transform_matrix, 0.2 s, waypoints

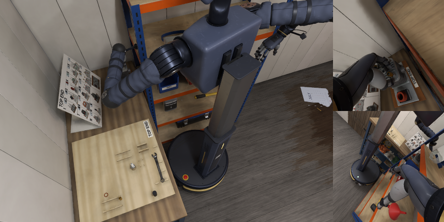R 18 -467 242, 0 0 -100, 13 99 0, 96, tips 15 -12 123, 21 106 124, 4 106 125, -13 107 122, -28 104 102. L 560 225 187, 0 0 -100, -98 21 0, 29, tips 15 -25 124, 24 -69 125, 6 -69 125, -10 -41 66, -21 -39 59. Base. Camera -430 560 1135, 47 -30 -83, -59 -81 -4
right matrix: -0.991 0.132 -0.001 0.018 0.132 0.991 0.004 -0.467 0.002 0.003 -1.000 0.242; gripper: 0.096; thumb: 0.015 -0.012 0.123; index: 0.021 0.106 0.124; middle: 0.004 0.106 0.125; ring: -0.013 0.107 0.122; little: -0.028 0.104 0.102
left matrix: -0.212 -0.977 -0.002 0.560 -0.977 0.212 -0.004 0.225 0.005 0.002 -1.000 0.187; gripper: 0.029; thumb: 0.015 -0.025 0.124; index: 0.024 -0.069 0.125; middle: 0.006 -0.069 0.125; ring: -0.010 -0.041 0.066; little: -0.021 -0.039 0.059
base: 0.000 0.000 0.000

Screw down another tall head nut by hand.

right matrix: -0.991 0.131 -0.002 0.017 0.131 0.991 0.003 -0.466 0.002 0.003 -1.000 0.242
left matrix: -0.217 -0.976 -0.006 0.561 -0.976 0.217 0.000 0.227 0.001 0.006 -1.000 0.186; gripper: 0.015; thumb: 0.015 -0.033 0.124; index: 0.024 -0.060 0.125; middle: 0.006 -0.062 0.125; little: -0.022 -0.039 0.059
